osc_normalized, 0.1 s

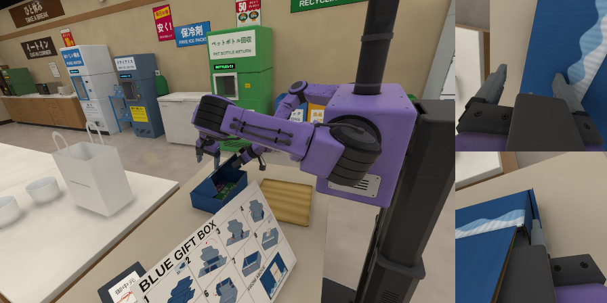R 550 -108 122, 76 4 -65, 0 -100 -5, 6. L 613 25 187, 25 -15 -96, -97 -8 -24, 80. Base. Camera 59 687 637, 50 -75 -43, -85 -52 -9

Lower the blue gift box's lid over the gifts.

[0.000, 0.000, 0.000, 0.000, 0.000, 0.000, 0.91, -0.002, -0.006, 0.000, 0.000, 0.000, 0.000, -0.71, 0.000, 0.000, 0.000]
